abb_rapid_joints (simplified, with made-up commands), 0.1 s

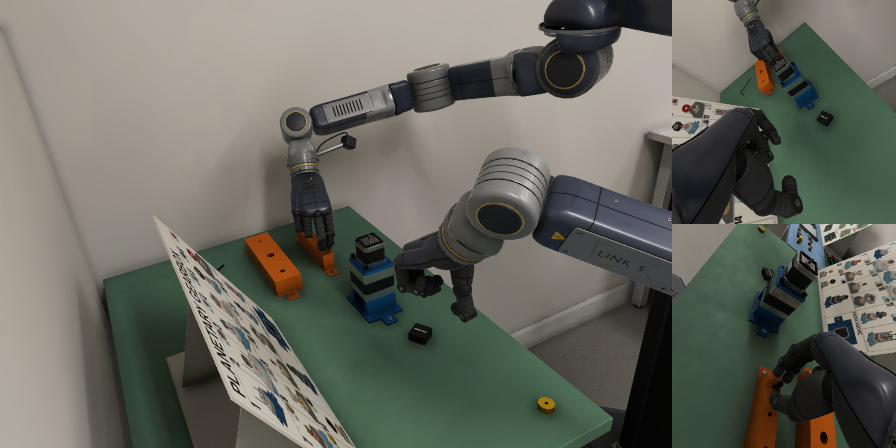R joints 64 76 -88 50 115 -83 -94, 502 -418 63, 0 0 -100, 25 97 0, 18, tips 15 31 125, 24 63 125, 7 63 125, -10 41 66, -21 39 60. L joints 23 72 -66 78 88 -78 -36, 511 1 171, 0 0 -100, -10 100 0, 27, tips 16 -18 107, 16 -76 108, 6 -44 74, -10 -40 66, -22 -39 60. Torso joints 559. Base. Camera 845 470 607, -34 -81 -47, -90 43 -9
T_ROB_R: MoveAbsJ [63.9,76.0,-87.9,49.9,115.2,-83.3,-93.9], v10, fine, tool0;
T_ROB_R: g_MoveTo 17.7;
T_ROB_R: Set_thumb [14.7,30.5,124.6];
T_ROB_R: Set_index [23.9,63.4,125.3];
T_ROB_R: Set_middle [6.8,63.0,125.2];
T_ROB_R: Set_ring [-9.6,40.6,66.3];
T_ROB_R: Set_little [-21.0,38.8,59.8];
T_ROB_L: MoveAbsJ [22.8,71.6,-65.9,77.9,87.7,-78.1,-35.9], v10, fine, tool0;
T_ROB_L: g_MoveTo 27.0;
T_ROB_L: Set_thumb [15.9,-17.7,106.7];
T_ROB_L: Set_index [16.3,-75.6,107.8];
T_ROB_L: Set_middle [6.3,-43.8,73.9];
T_ROB_L: Set_ring [-10.1,-40.0,65.9];
T_ROB_L: Set_little [-21.6,-38.7,59.7];
Set_torso [559.3];
Set_base [0.0,0.0,0.0];

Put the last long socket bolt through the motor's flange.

T_ROB_R: MoveAbsJ [63.9,76.0,-87.9,49.9,115.2,-83.3,-93.8], v10, fine, tool0;
T_ROB_R: g_MoveTo 10.6;
T_ROB_R: Set_thumb [14.7,36.5,124.6];
T_ROB_R: Set_index [23.9,58.4,125.3];
T_ROB_R: Set_middle [6.8,58.0,125.2];
T_ROB_R: Set_ring [-9.6,40.7,66.4];
T_ROB_R: Set_little [-21.2,39.3,59.4];
T_ROB_L: g_MoveTo 27.1;
T_ROB_L: Set_thumb [15.9,-17.6,106.7];
T_ROB_L: Set_middle [6.3,-43.8,74.0];
T_ROB_L: Set_ring [-10.2,-40.1,65.7];
T_ROB_L: Set_little [-21.4,-38.7,59.8];
